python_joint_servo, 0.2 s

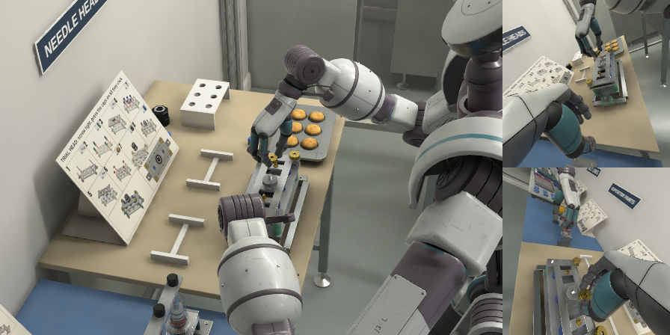R joints 29 34 -13 127 59 -93 -14, 526 -167 184, 1 -1 -100, 56 83 0, 19, tips 21 37 153, 34 77 155, 9 76 154. L joints 43 61 -44 132 64 -64 5, 489 160 163, 0 1 -100, -59 80 1, 38, tips 21 -29 153, 34 -87 155, 9 -87 154. Torso joints 554. Base. Camera 41 1201 1349, 28 -72 -64, -94 -35 -3
right.servo_j([0.500, 0.599, -0.224, 2.218, 1.025, -1.616, -0.245])
right.gripper.move(0.019)
right.move_thumb(0.021, 0.037, 0.153)
right.move_index(0.034, 0.077, 0.155)
right.move_middle(0.009, 0.076, 0.154)
left.servo_j([0.755, 1.058, -0.766, 2.298, 1.114, -1.123, 0.084])
left.gripper.move(0.038)
left.move_thumb(0.021, -0.029, 0.153)
left.move_index(0.034, -0.087, 0.155)
left.move_middle(0.009, -0.087, 0.154)
torso.move(0.554)
base.move(0.000, 0.000, 0.000)

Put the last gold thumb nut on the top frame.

right.servo_j([0.518, 0.542, -0.304, 2.267, 0.972, -1.640, -0.194])
right.gripper.move(0.005)
right.move_thumb(0.023, 0.050, 0.149)
right.move_index(0.033, 0.071, 0.153)
right.move_middle(0.009, 0.070, 0.152)
left.servo_j([0.753, 1.059, -0.766, 2.298, 1.114, -1.121, 0.083])
left.move_index(0.034, -0.086, 0.155)
